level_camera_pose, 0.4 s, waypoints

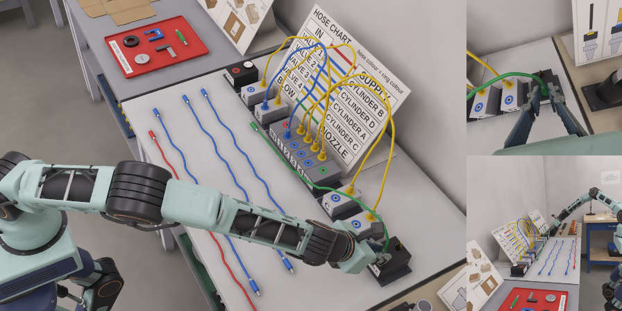R 335 1040 598, 64 70 32, 46 -1 -89, 19. Base. Camera 1121, 0 76 65, 100 0 0
R584760399564570532546499411019 B500500500

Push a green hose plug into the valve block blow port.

R581759398564570532545500411024
